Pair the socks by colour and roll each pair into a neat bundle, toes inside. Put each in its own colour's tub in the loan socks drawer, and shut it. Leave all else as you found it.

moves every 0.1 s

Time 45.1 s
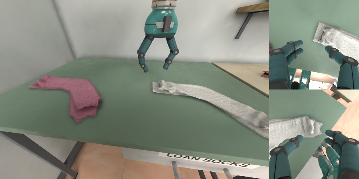C536 R589529280499600502542502409057t500462646i512536647m488536647e632447223 L516527325501600502599499517056t500537646i512464647m488464647e445470300 E509536

R500498499 L485499491500482500500
R500499499501500501500 L485500491500481500500
R500499499 L485500490500481499500
R500499498 L485499490501482499500
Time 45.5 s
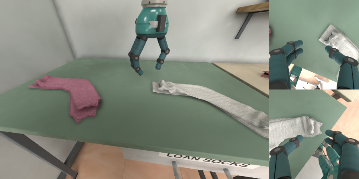C536 R589528280499600503542503409057t500462646i512536647m488536647e632447221 L509527321501600503590497544056t500537646i512464647m488464647e437471300 E509536

R500498498 L485499491501482500500
R500498499501500500500 L485499491500481500500
R500499499 L485500491500481500500e484506499
Re500497499 L484500491500481500500
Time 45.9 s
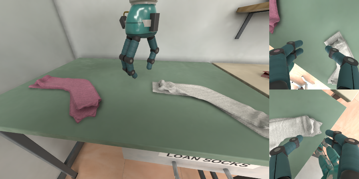C536 R589528279499600504542504409057t500462646i512536647m488536647e633446220 L502526317501600505574496567056t500537646i512464647m488464647e429472299 E509536

R500499499501500501500 L484500491500481499500
R500498499 L485498491501482499500
R500499498 L485499490501482500500
R499500498 L485500491500482500500
